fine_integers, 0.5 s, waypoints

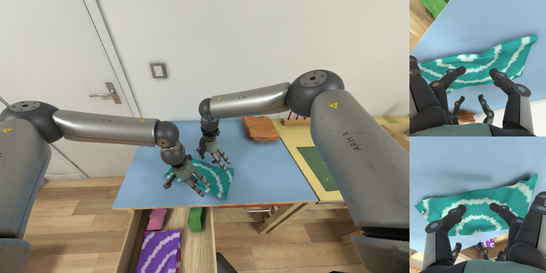R 567 -31 846, -3 1 -100, -50 -87 0, 44, tips 0 -31 145, 23 102 130, 0 30 147, -23 103 129. L 468 66 850, 21 -11 -97, 65 76 6, 45, tips 0 32 145, 23 -103 129, 0 -31 147, -23 -103 129. Base. Camera 138 -1 1411, 72 -2 -69, -3 -100 0
56654,-3080,84629,-30278,8146,482,4409,0,-3143,14510,2303,10160,13015,0,3036,14660,-2303,10252,12931,46800,6625,84963,10104,27203,-388,4453,0,3156,14462,2303,-10292,12865,0,-3067,14690,-2303,-10290,12880,0,0,0

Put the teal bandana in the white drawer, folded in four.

56196,-660,83734,-30524,7077,846,4407,0,-3128,14513,2303,10312,12915,0,2999,14654,-2303,10248,12942,46343,4433,83852,6536,27949,-985,4463,0,3170,14456,2303,-10223,12923,0,-3032,14684,-2303,-10299,12871,0,5,0
